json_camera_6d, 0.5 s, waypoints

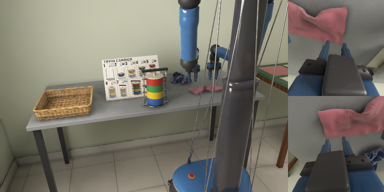R 535 -140 1784, 4 91 41, -98 12 -16, 40. L 368 -119 1757, 4 91 41, -98 12 -17, 40. Base. Camera 715, -4 -91 -42
{"right": {"position": [0.535, -0.140, 1.784], "rotation": [0.197, 0.397, -0.897, -0.980, 0.117, -0.163], "gripper": 0.040}, "left": {"position": [0.368, -0.119, 1.757], "rotation": [0.200, 0.397, -0.896, -0.979, 0.121, -0.165], "gripper": 0.040}, "base": [0.000, 0.000, 0.000]}

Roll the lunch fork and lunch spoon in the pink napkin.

{"right": {"position": [0.533, -0.089, 1.826], "rotation": [0.196, 0.404, -0.894, -0.980, 0.117, -0.162], "gripper": 0.040}, "left": {"position": [0.367, -0.072, 1.805], "rotation": [0.201, 0.397, -0.896, -0.979, 0.122, -0.166], "gripper": 0.040}, "base": [0.000, 0.000, 0.000]}
